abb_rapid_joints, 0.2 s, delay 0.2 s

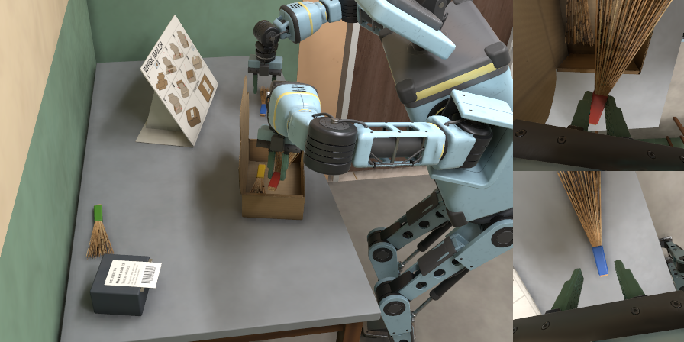R joints 120 66 -104 92 -90 77 -59, 513 -440 79, 1 0 -100, -100 8 -1, 49. L joints 130 27 -104 108 92 -93 -23, 468 139 157, 5 26 -96, -98 22 1, 21. Torso joints 386. Base. Camera 500 1335 1062, 1 -80 -60, -100 -4 2
T_ROB_R: MoveAbsJ [120.1,66.1,-104.2,92.2,-90.0,77.0,-59.2], vmax, fine, tool0;
T_ROB_R: g_MoveTo 49.1;
T_ROB_L: MoveAbsJ [130.2,26.8,-103.7,108.2,91.8,-93.3,-23.0], vmax, fine, tool0;
T_ROB_L: g_MoveTo 21.1;
Set_torso [386.3];
Set_base [0.0,0.0,0.0];

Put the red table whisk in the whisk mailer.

T_ROB_R: MoveAbsJ [119.9,65.9,-104.3,92.1,-90.0,76.9,-59.2], vmax, fine, tool0;
T_ROB_L: MoveAbsJ [124.8,11.5,-103.3,98.8,94.1,-92.4,-1.6], vmax, fine, tool0;
T_ROB_L: g_MoveTo 15.7;
Set_torso [387.8];
Set_base [0.1,-0.1,0.0];
